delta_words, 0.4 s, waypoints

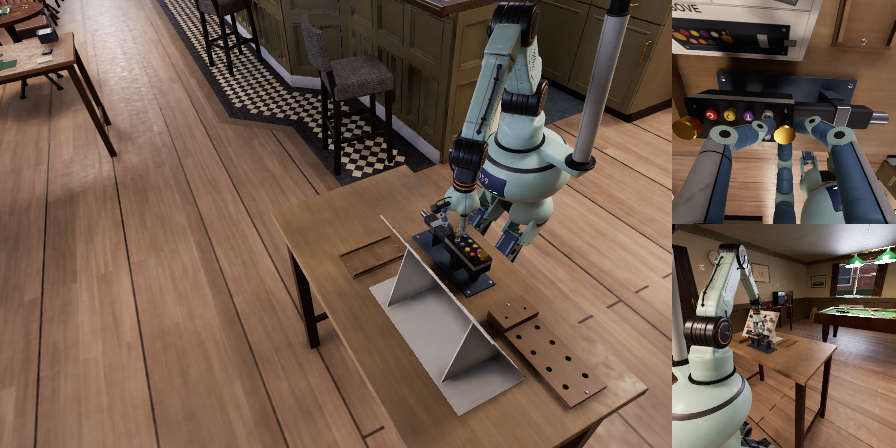R 277 869 906, -1 100 0, 2 0 100, 22, tips 0 -19 147, 17 10 148, -15 10 147. Base. Camera 1003, -5 67 74, 100 8 0

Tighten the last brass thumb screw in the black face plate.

R right 0 tipaway 0 open 13t500494499i506503499m494503499
